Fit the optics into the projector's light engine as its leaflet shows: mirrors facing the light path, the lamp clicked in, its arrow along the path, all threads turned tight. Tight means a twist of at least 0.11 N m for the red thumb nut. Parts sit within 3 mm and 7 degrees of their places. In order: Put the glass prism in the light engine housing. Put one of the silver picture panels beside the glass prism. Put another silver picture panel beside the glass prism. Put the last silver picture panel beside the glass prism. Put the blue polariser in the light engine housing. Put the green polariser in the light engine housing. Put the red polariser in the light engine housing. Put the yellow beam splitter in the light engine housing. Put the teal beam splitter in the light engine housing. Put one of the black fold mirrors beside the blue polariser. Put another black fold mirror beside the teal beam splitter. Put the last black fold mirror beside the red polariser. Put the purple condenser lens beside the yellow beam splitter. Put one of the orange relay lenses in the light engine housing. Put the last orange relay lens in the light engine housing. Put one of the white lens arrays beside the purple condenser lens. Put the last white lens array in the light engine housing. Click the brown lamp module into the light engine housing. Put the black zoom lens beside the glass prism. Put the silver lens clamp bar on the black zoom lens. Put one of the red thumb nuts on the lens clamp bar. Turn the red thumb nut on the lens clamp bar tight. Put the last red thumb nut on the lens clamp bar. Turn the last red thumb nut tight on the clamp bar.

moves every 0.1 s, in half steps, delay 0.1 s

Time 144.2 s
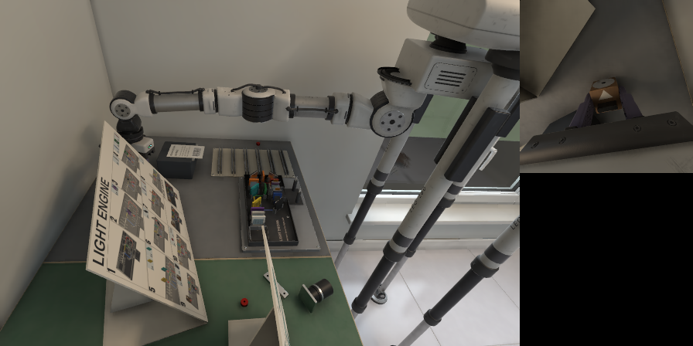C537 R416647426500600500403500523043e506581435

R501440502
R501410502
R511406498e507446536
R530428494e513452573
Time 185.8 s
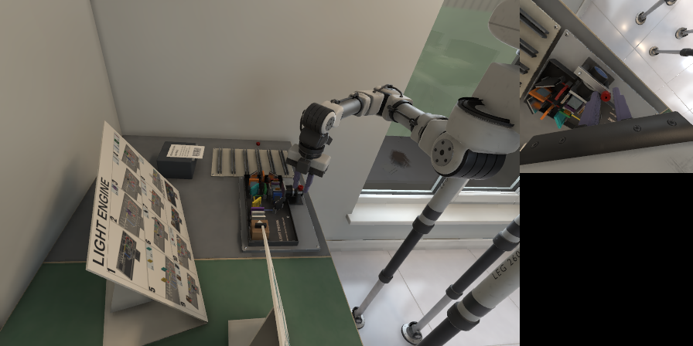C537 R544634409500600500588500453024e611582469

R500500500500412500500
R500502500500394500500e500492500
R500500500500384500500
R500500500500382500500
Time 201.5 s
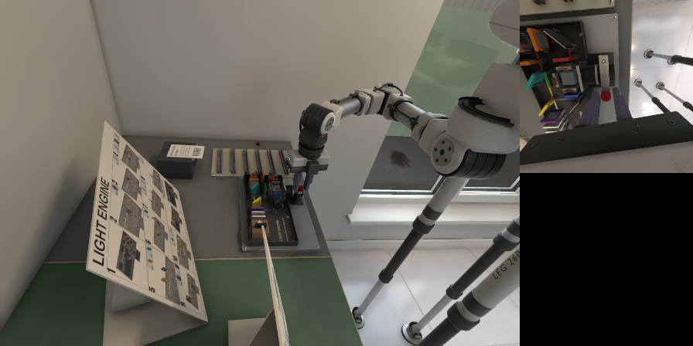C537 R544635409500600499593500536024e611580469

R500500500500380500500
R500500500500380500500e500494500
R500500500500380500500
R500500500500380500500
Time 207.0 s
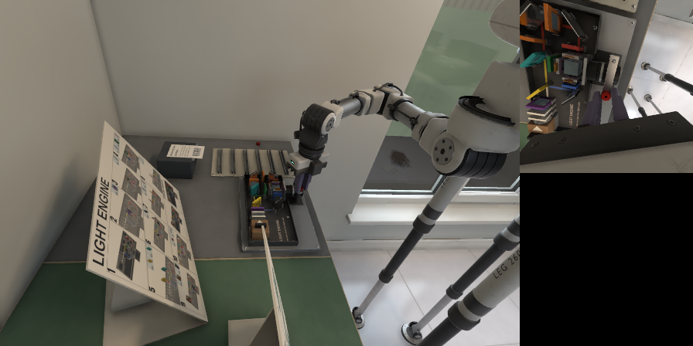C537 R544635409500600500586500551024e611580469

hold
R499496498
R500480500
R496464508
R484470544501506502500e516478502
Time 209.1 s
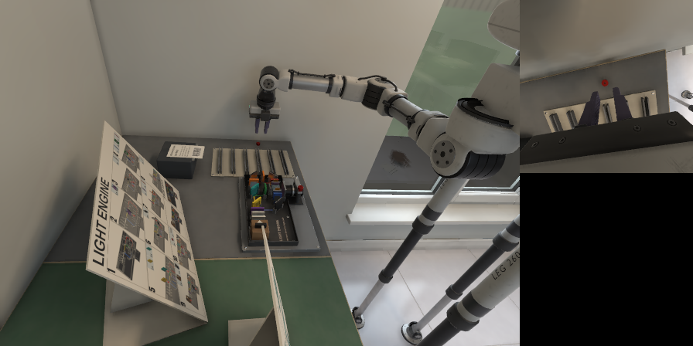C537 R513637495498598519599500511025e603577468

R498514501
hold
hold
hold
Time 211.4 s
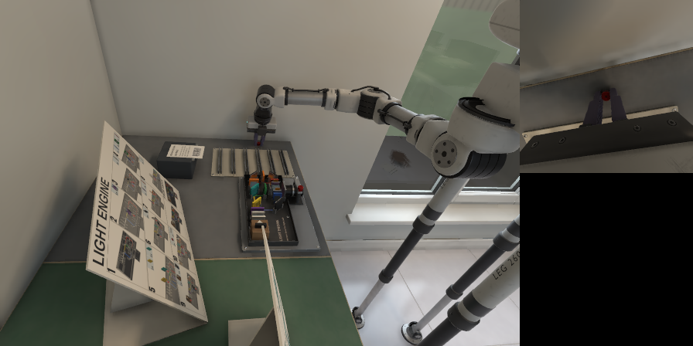C537 R512652497498598520599500511015e601584467

R500446500
R502412499e508454504
R505396489500486500500e516442506
R513400465500464500500
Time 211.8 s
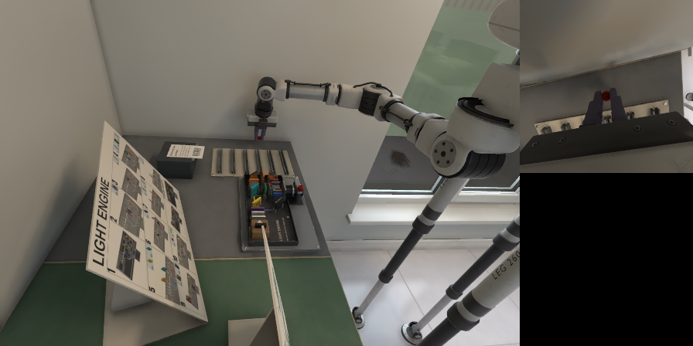C537 R512643497497598520599501511015e602580468

R522424442500440500500
R530462422499420498500
R532490411499408498500e569500507
R533502406500404500500e563504504
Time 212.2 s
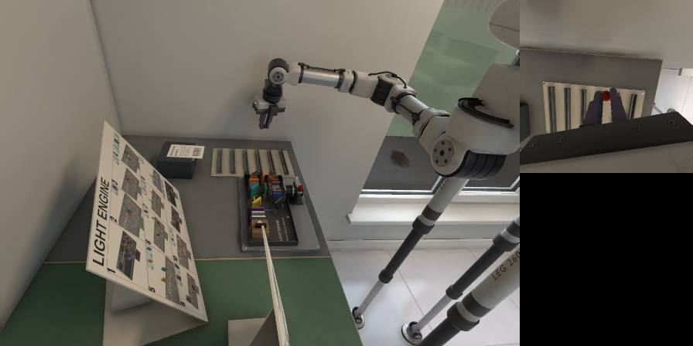C537 R516627486490598518588501547015e612573470

R536502406500404500500e559510502
R538504405499404498500e550516500
R538502405499404498500e545510499
R537504404499404498500e535512498
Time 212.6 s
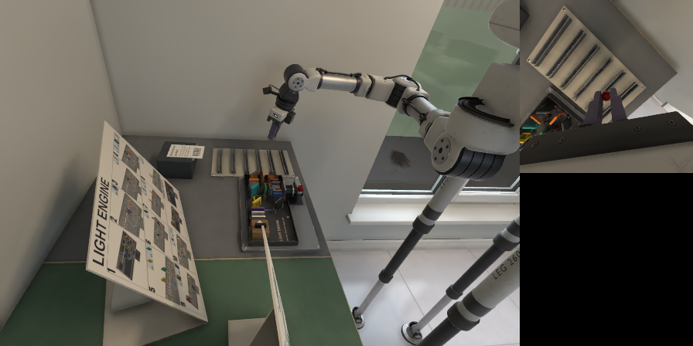C537 R523626467480598508539500592015e624574470

R537502404499404498500e528514498
R538502405497404499500e525516498
R541500406498404501500
R539502404500406500500
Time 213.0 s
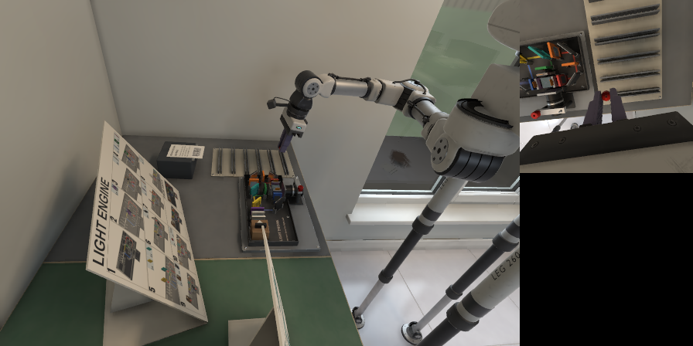C537 R531627448480598494472500596015e631577470

R540504409500408500500
R537500415499414498500e489508502
R532506433499430498500e489504502
R521518455499454498500
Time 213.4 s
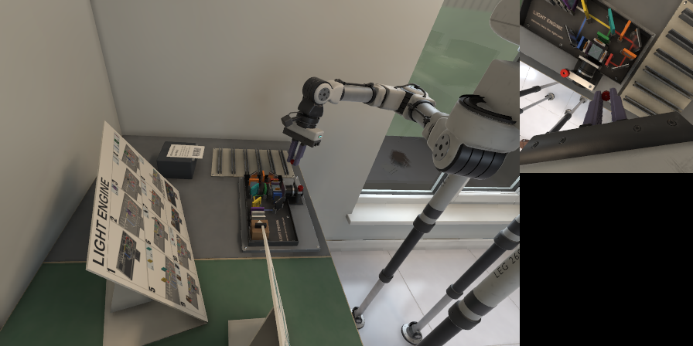C537 R539627429487598483420499560015e631579470

R509520477500476500500
R503516491
R502506499500498500500
hold
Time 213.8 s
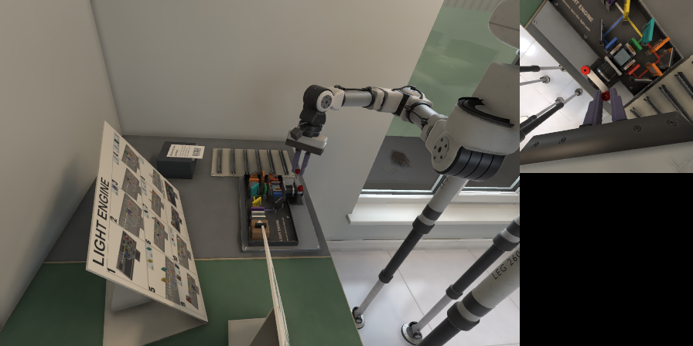C537 R542630423491598481408500540015e630581470

hold
hold
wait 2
R497508499
R497516499
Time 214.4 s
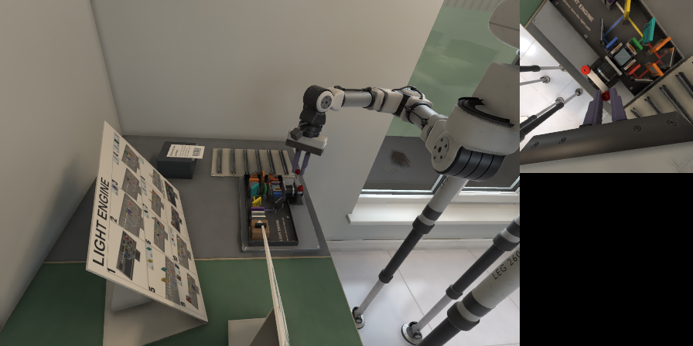C537 R542630423491598480408500540015e630582470

R499518498
R500514500
R500512500
R500512500
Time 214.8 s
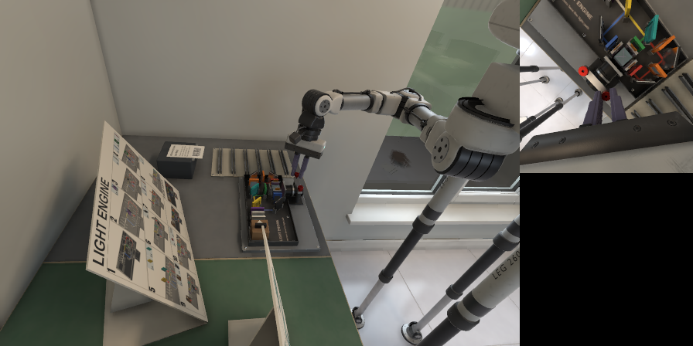C537 R542633423491598480408500540015e630583470

R500508500
hold
hold
R498504501500500500511
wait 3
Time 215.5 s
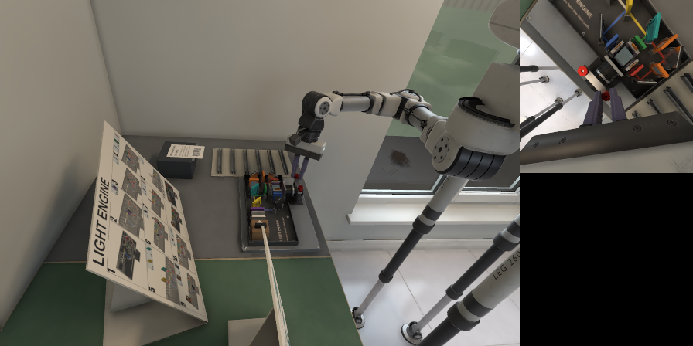C537 R542634423491598480408500540014e630584469

hold
hold
R500498500508500497500
R501496502519500492500
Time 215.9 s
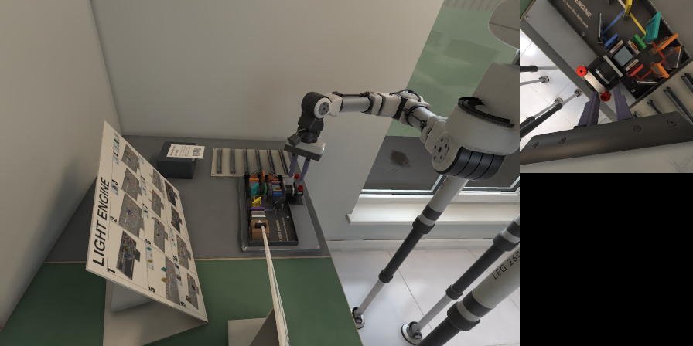C537 R542635423492598481408500540026e630584469

R500496500527500489500
R500496500527500489500
R500498500519500492500
hold
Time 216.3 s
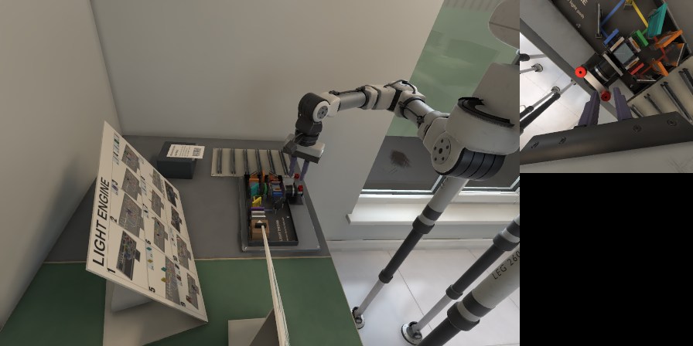C537 R542634423498600498408499540026e622577470

hold
R500500500500500500475
Re497490499
hold
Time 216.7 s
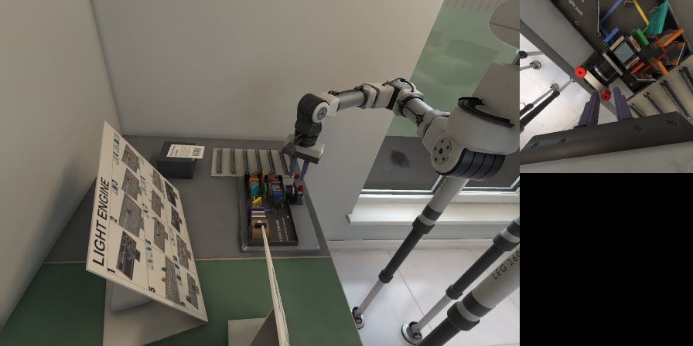C537 R542634423499600499408500540024e620576470

hold
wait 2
R498500501500506500500
R498500501500530500500
R498500501500558500500
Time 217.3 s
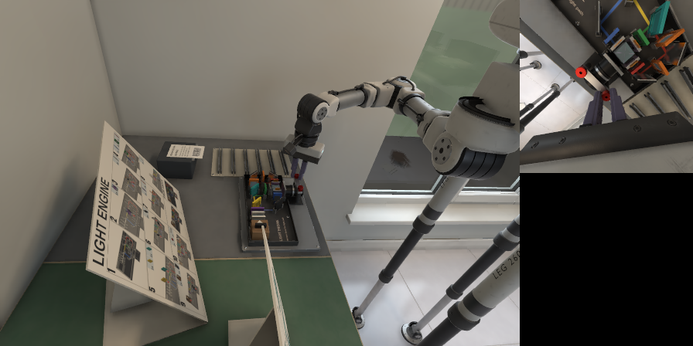C537 R542634423500600499409500541014e619574470

R498500501500588500500
R498500501500608500500e501498502
R498500501500618500500
R498500501500620500500
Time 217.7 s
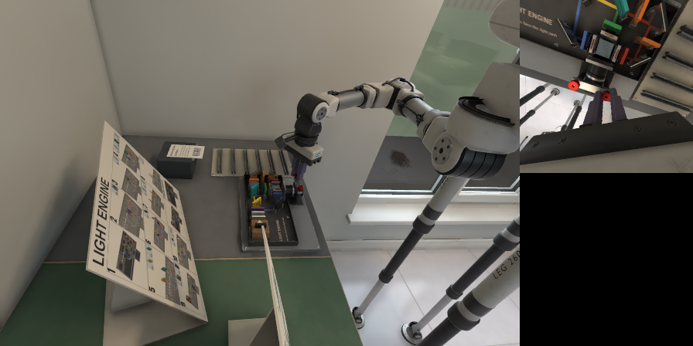C537 R542634423500600499445500583014e619575470

R498500501500620500500e498498501
R498500501500620500500
R498500501500620500500
R500500500500620500500e500502500
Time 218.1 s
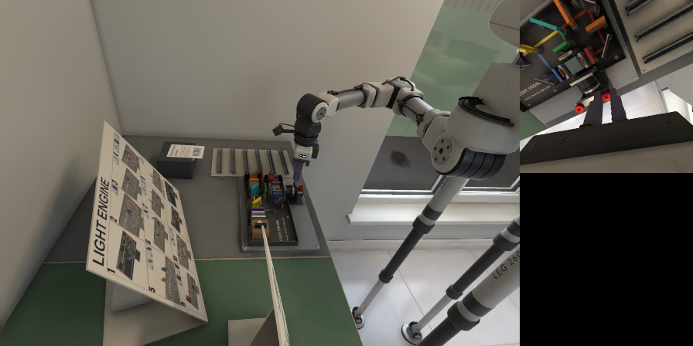C537 R542634423500600499526500597014e619575470

R500500500501620502500
R499500498501620502500e500498500
R499500498498620501500
R499500498498620501500e503502501
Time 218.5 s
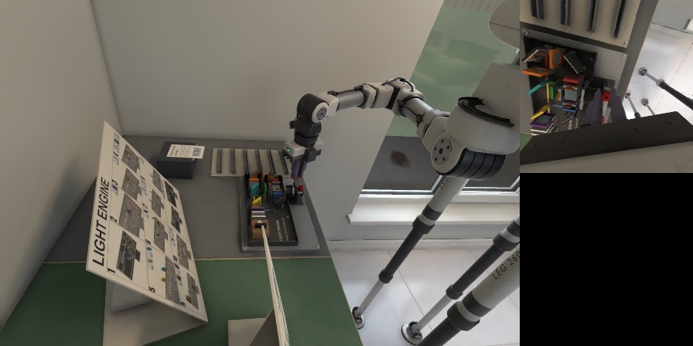C537 R542634423500600500590500544014e619575470

R497500499498620501500
R497500499500616500500e501496502
R497500499500594500500
R497500499500566500500
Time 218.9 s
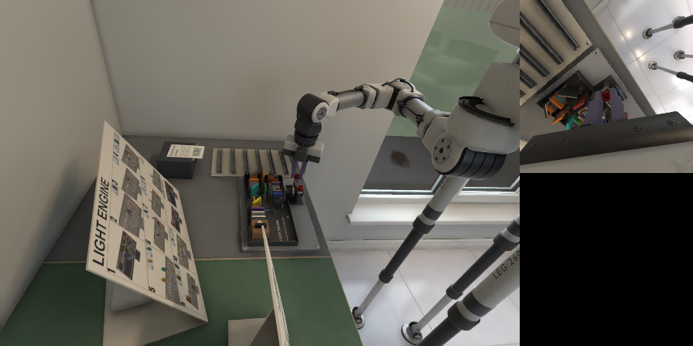C537 R542634423500600499592500462014e619576470

R497500499499534503500
R497500499499512503500
hold
R497500499500500500500
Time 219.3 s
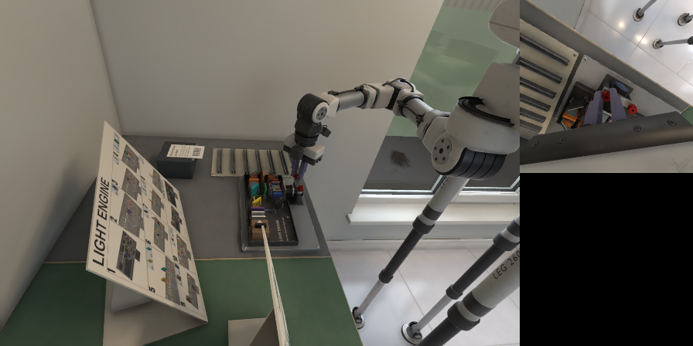C537 R542634423500600499576500436014e620576470

hold
R497500499500500500510
hold
hold
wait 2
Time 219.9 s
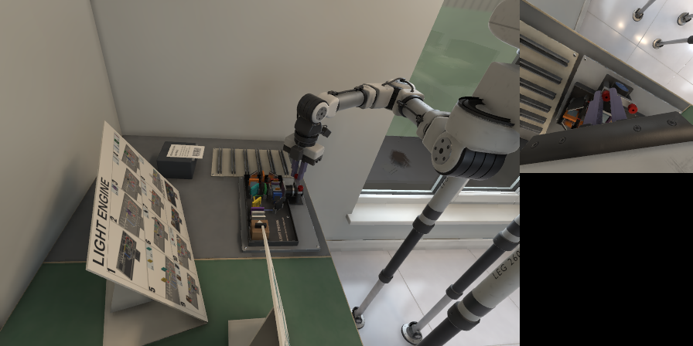C537 R542634423500600499576500435019e619576470

hold
R500500500500494500500
R500500500500470500500
R500500500500442500500
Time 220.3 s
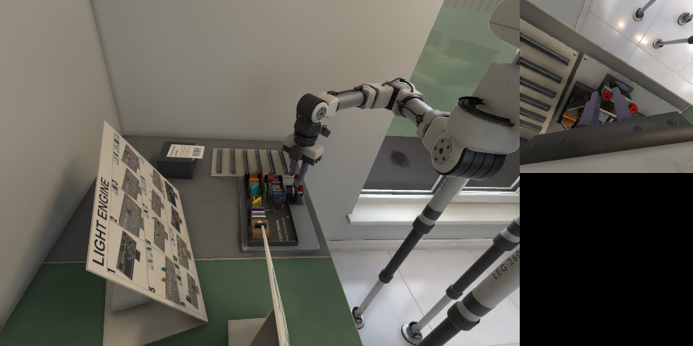C537 R542634423500600499577500436024e619576470

R500500500500414500500e500498500
R500500500500394500500
R500500500500384500500e500496500
R500500500500382500500
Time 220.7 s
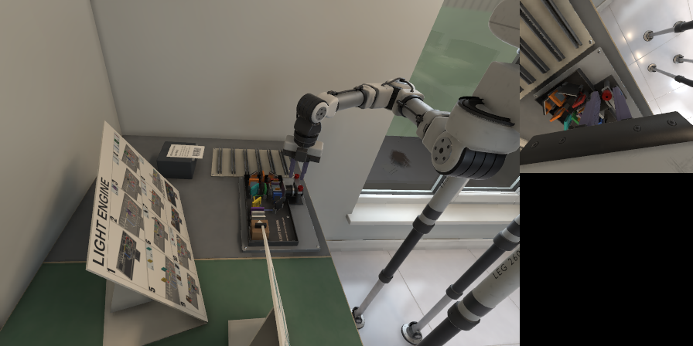C537 R542634423500600499599500487024e619576470

R500500500500382500500e501492502
R500500500500382500500
R500500500500382500500
R500498500500382500500e500498500
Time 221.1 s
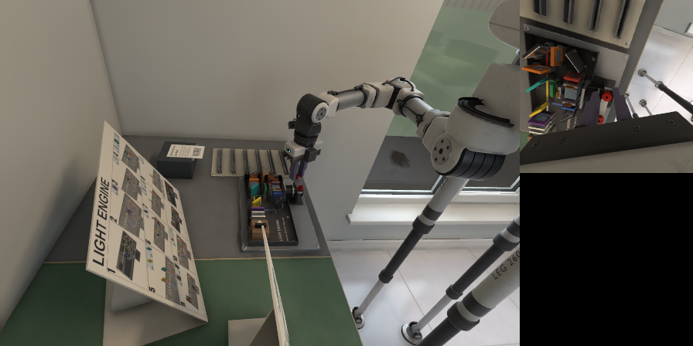C537 R542634423500600499576500565024e619575470

R500500500500382500500
R500500500500382500500e500496500
R500502500500382500500
R500500500500380500500e498494501
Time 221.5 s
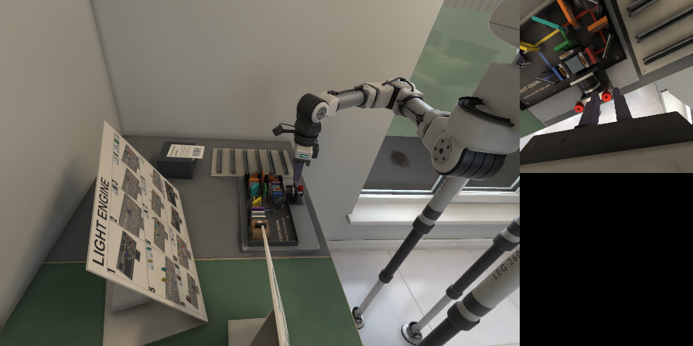C537 R542634423500600499503501600024e619575470

R500500500500380500500
R500500500501382502500
R500500500501382502500e500498500
R500500500500382500500
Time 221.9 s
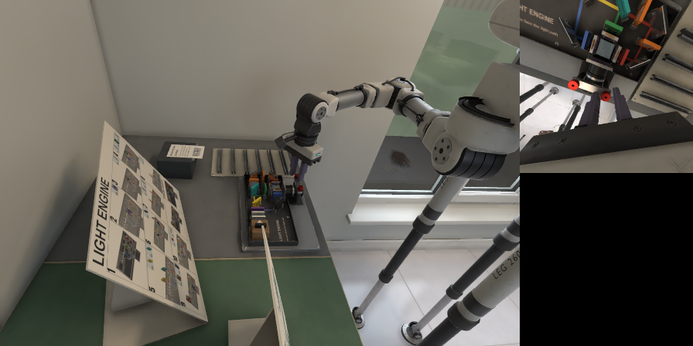C537 R542634423500600499427500568024e619575470

R500500500502382499500
R500500500500382500500e501498502
R500500500500382500500
R500500500500382500500
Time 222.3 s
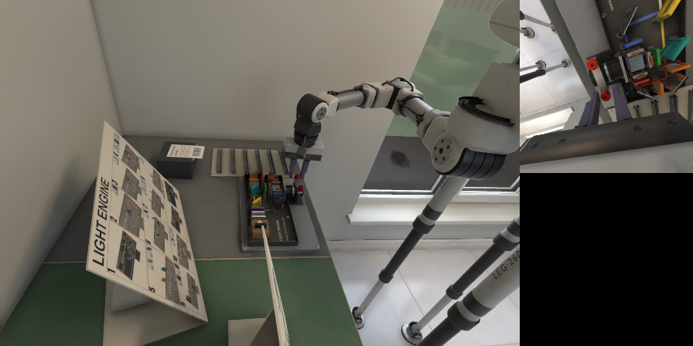C537 R542634423500600499400500491024e619575470

R500500500500382500500e498500501
R500500500501382502500
R500500500501380502500e500496500
R500500500500384500500
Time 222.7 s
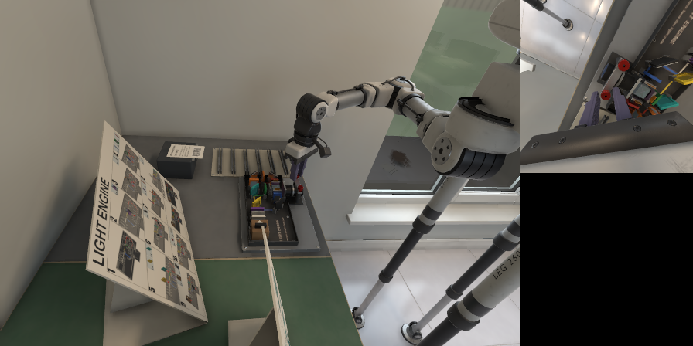C537 R542634423500600499440499420024e619575470

R500500500500408500500
R500500500500436500500e501498502
R500500500500466500500
R500500500500486500500
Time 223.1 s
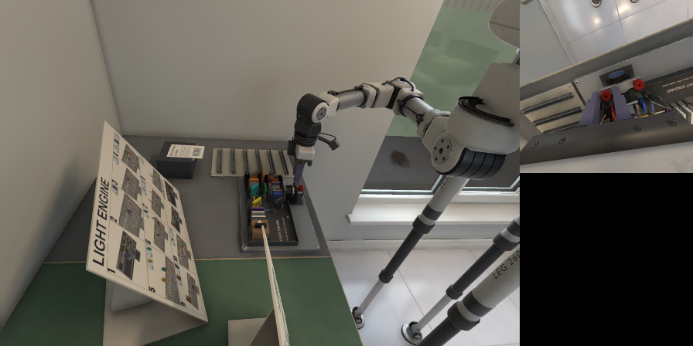C537 R542634423500600499503499400024e619575470

hold
hold
R500500500500502500476
hold
hold
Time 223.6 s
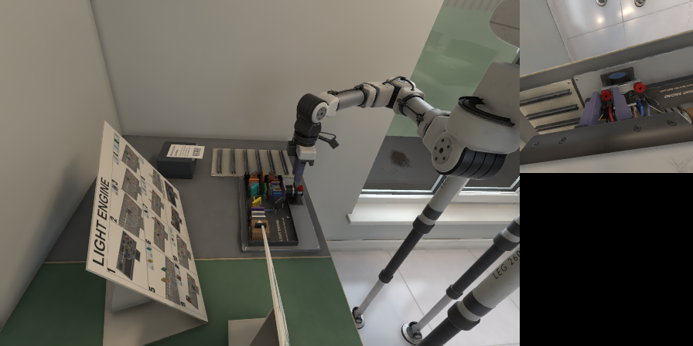C537 R542634423500600499508499400024e619574470

hold
hold
hold
R500500500500504500500
R500500500500528500500
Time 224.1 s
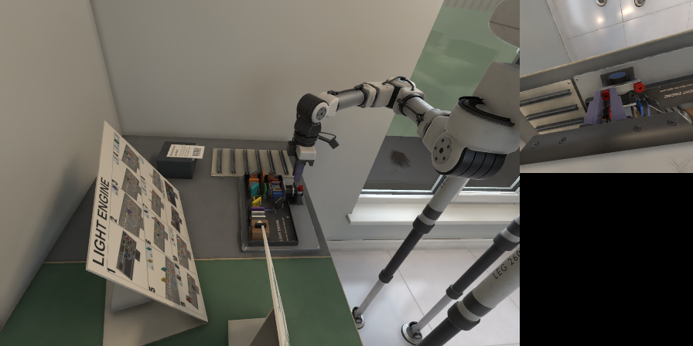C537 R542634423500600499508499400014e619574470

R500500500500556500500
R500500500500586500500e501498502
R500500500500606500500
R500500500500616500500e501498502
